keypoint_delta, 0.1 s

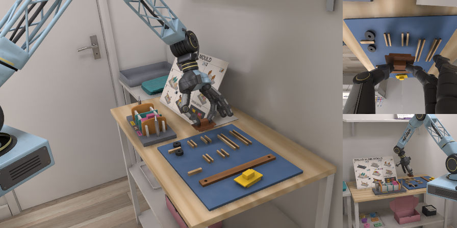R 61 511 1049, 15 90 -41, 94 -1 33, 26, tips 0 -26 175, 30 94 177, 0 23 177, -30 93 177. Camera 633, -4 42 91, 99 11 0

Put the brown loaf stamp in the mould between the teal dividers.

R457492539513499505485500495t500511497i500499500m500483494r500501500
